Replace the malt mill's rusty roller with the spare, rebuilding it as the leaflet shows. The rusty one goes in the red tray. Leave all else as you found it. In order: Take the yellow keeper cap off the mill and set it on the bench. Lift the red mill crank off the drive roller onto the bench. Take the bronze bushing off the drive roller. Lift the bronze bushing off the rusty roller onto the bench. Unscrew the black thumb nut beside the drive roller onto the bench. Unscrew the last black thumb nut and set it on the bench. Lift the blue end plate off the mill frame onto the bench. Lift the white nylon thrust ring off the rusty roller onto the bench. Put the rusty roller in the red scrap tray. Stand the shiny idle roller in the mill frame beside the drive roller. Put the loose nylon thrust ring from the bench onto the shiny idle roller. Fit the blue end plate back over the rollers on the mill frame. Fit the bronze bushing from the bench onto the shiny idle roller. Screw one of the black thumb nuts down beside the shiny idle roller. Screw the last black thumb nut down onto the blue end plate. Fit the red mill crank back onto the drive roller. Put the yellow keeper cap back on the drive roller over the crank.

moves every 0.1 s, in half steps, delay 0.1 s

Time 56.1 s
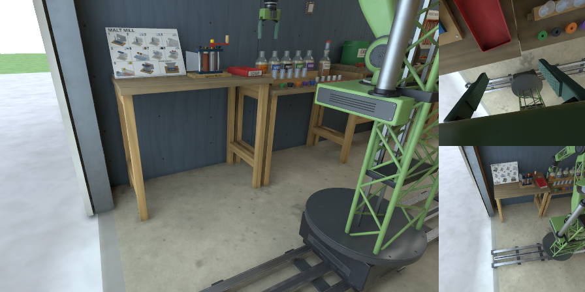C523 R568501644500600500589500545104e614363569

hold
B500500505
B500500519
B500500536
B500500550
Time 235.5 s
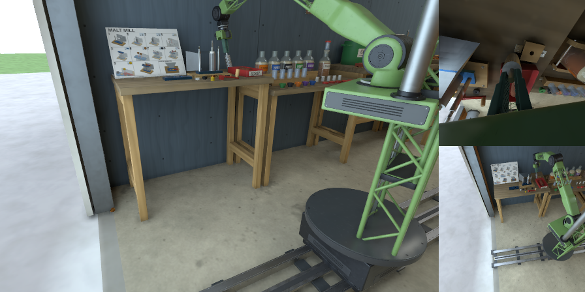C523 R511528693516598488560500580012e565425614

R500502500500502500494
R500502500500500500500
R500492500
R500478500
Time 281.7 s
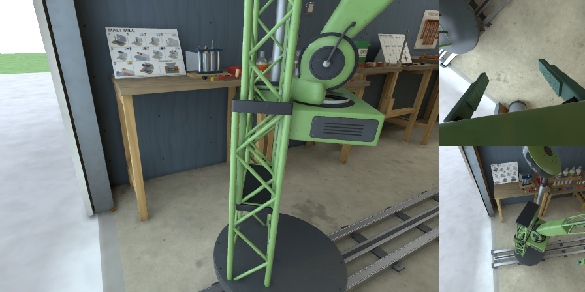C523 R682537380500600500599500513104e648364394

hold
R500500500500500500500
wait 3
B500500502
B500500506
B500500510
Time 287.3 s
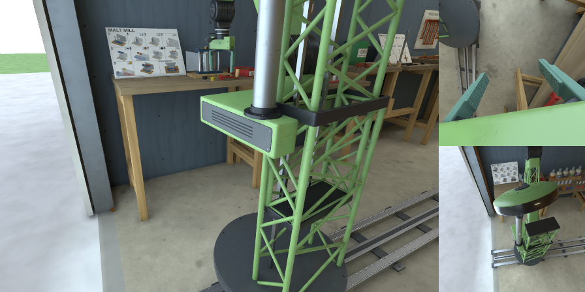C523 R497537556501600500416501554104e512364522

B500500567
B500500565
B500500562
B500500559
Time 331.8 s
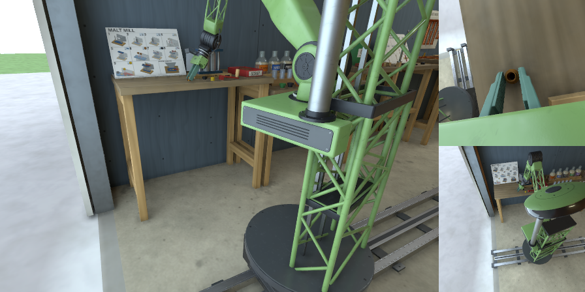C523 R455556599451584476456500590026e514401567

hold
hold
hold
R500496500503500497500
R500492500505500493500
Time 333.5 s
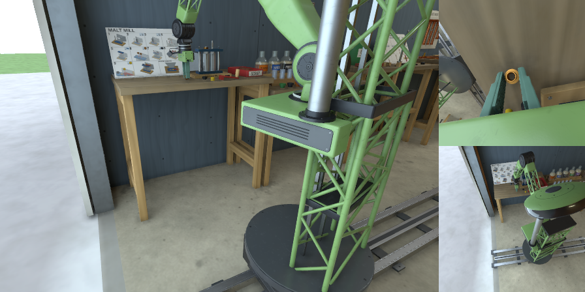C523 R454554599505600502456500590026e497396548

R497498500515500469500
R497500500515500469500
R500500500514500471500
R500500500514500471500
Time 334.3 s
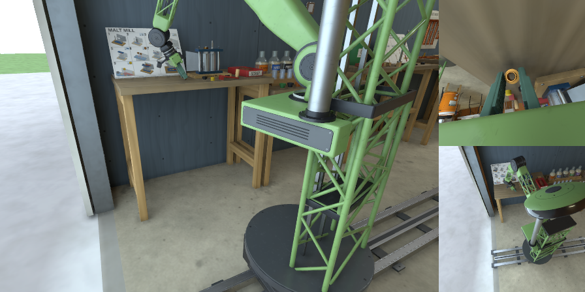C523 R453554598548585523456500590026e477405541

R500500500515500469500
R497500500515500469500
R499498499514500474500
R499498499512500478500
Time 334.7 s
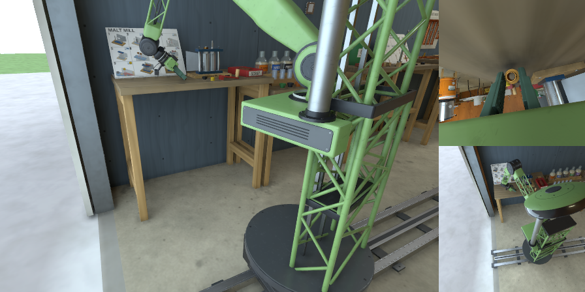C523 R453553598565569532456500590026e467414539

R499502499508500482500
R500508500505500487500
hold
R500502500
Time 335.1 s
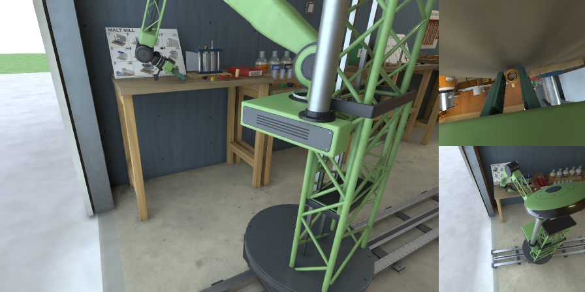C523 R453554598573559535456500590026e461421539

hold
hold
R500500500500500500510
hold
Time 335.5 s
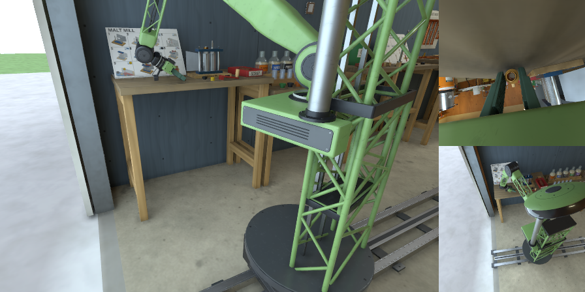C523 R453554598573559535456500590026e460421539

hold
hold
hold
hold
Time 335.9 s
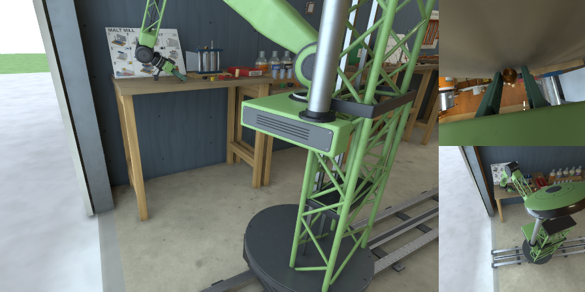C523 R453554598573559535456500590036e460421539

hold
hold
hold
hold
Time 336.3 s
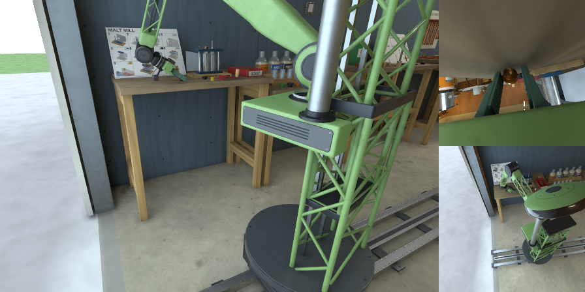C523 R453554598573559535456500590036e460421539

hold
hold
hold
hold
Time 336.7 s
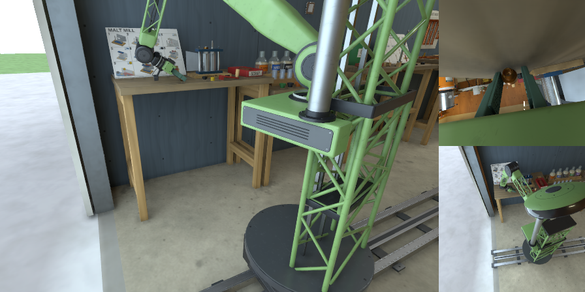C523 R453554598573559535456500590036e460421539

hold
hold
hold
hold
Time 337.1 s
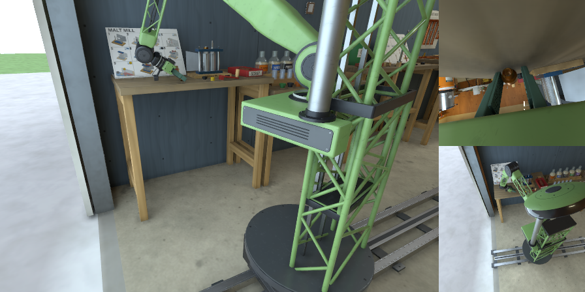C523 R453554598573559535456500590036e460421539

R499500499497500506500
R497502497494500514500
R499500496491500522500
R496502496486500526500
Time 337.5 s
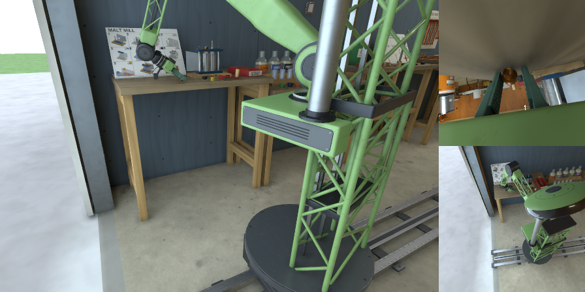C523 R453555598568565534456500590036e462419539

R496500496486500529500
R496502496485500531500
R496500496485500531500
R496502498485500531500
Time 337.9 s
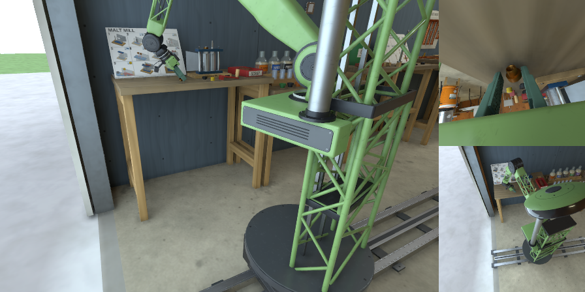C523 R452555597552582526456500590036e471410539

R494504497485500531500
R496502496486500529500
R494502497486500529500
R494500497485500531500
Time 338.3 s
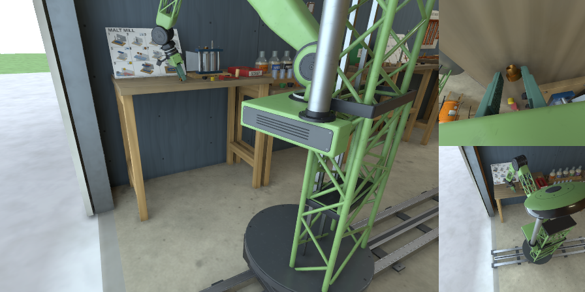C523 R451555596532593516456500590036e480403541

R496500498485500531500
R496500498485500531500
R496504498483500529500
R496502498486500529500
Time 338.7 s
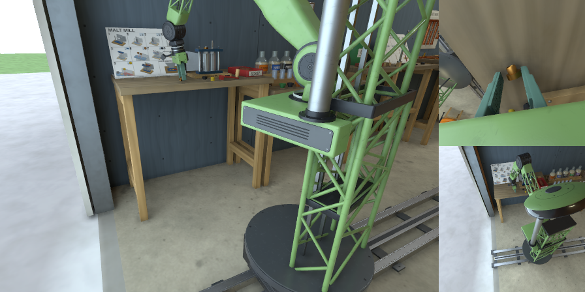C523 R449556596510599505456500590036e489398545

R496498498486500529500
R497498497486500529500
R496502498486500529500
R496500498486500526500
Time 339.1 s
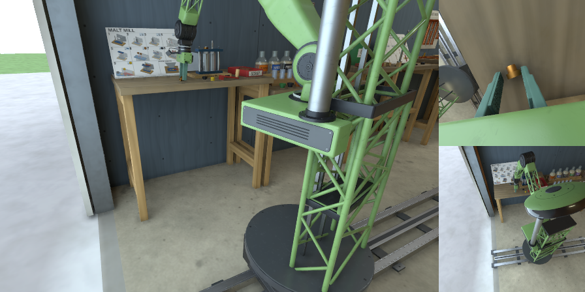C523 R449556595488599494456500590036e497396549

R496500498486500526500
R494500497485500528500
R496500498488500525500
R496498498492500518500
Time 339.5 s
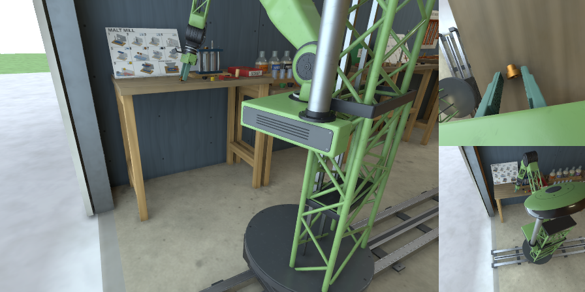C523 R448556595468594484456500590036e503397556

R499498499495500510500
R499500499
hold
hold
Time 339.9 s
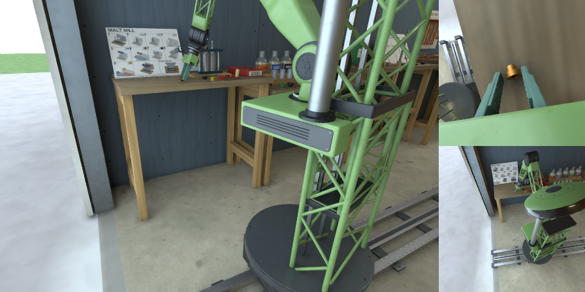C523 R447556595463591482456500590036e505398558

hold
hold
R500500500500500500464
hold
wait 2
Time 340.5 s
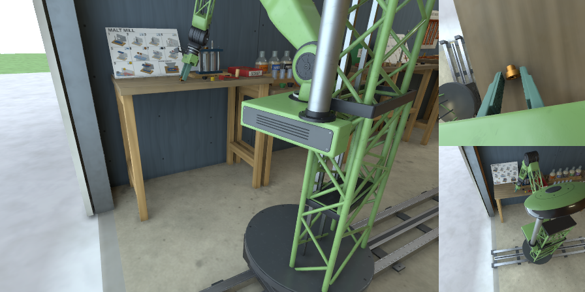C523 R447556595463591482456500590027e505398558

hold
hold
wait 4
R501500501
hold
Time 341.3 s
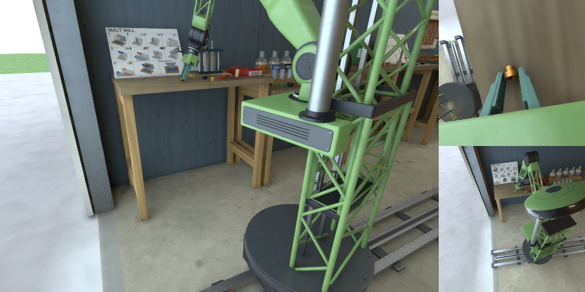C523 R447556595463591482456500590026e505398558

hold
hold
R503496500503500497500
R504492502505500490500
R507492502508500482500
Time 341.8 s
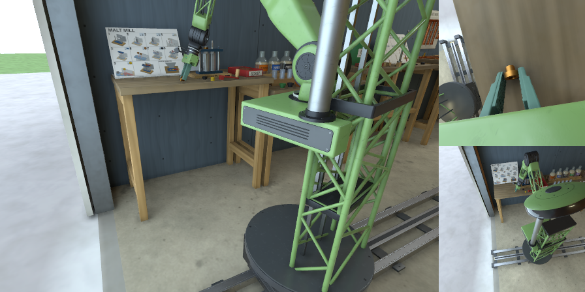C523 R448556595463591482456500590026e506398558

R507496502511500476500
R507498505512500475500
R507498505514500474500
R510498505514500471500
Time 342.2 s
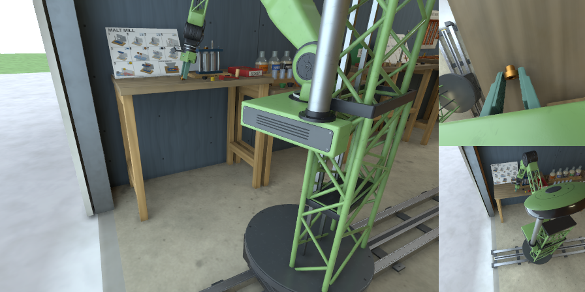C523 R449554595478597489456500590026e502396553

R508496503514500471500
R507500505514500471500
R508500503515500469500
R510500505515500469500
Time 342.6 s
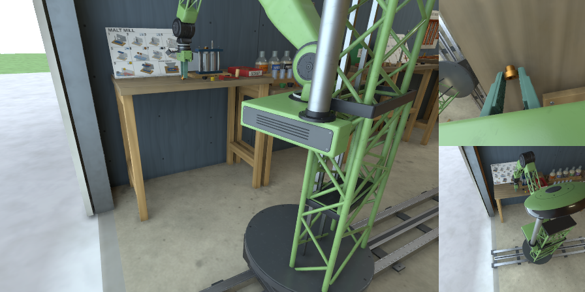C523 R451554596500600500456500590026e496396547

R510498505514500471500
R510498505514500471500
R508498503515500469500
R510498505515500469500
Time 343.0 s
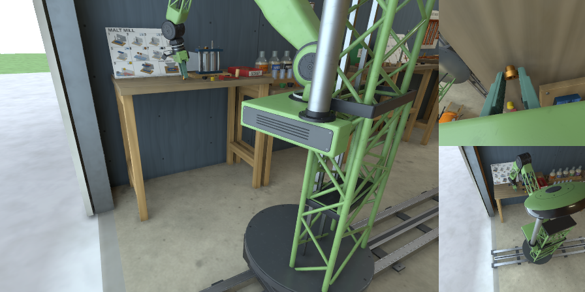C523 R453553597522597510456500590026e488398544

R510500505515500469500
R508500503515500469500
R507498502514500471500
R508498503512500472500
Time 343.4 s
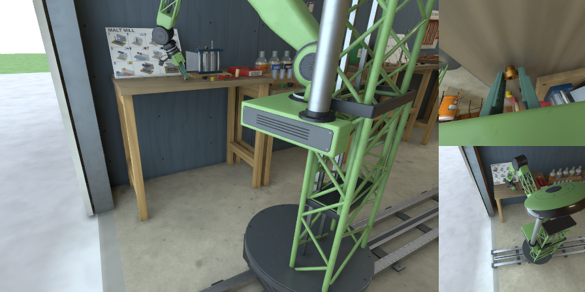C523 R455553598543588521456500590026e479404541

R506500503512500475500
R504504502508500482500
R503508500505500490500
R500506500503500494500
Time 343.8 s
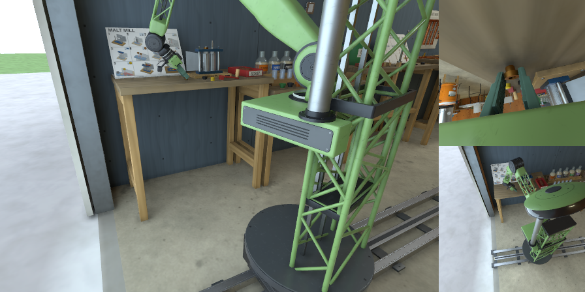C523 R456553599558577528456500590026e472410540

hold
R500502500
hold
R501502501500500500511
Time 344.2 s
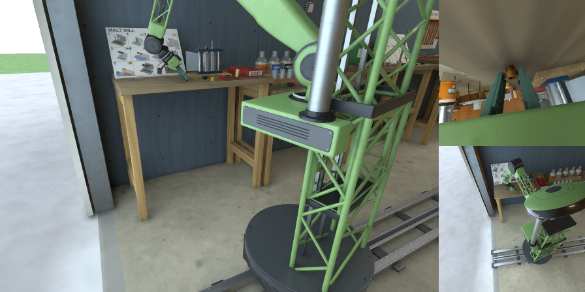C523 R456554599560575529456500590026e470411540

hold
hold
hold
R500500500499500501500
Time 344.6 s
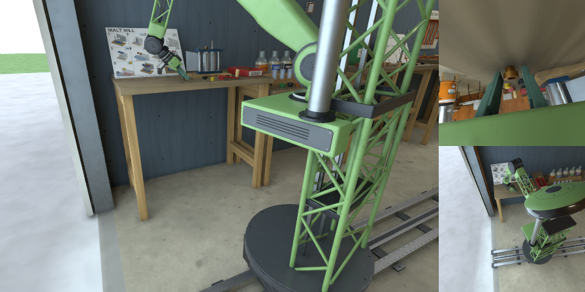C523 R456554599560575529456500590037e470411541

R499500499497500506500
R499500499494500511500
R497502497491500519500
R496502498488500525500
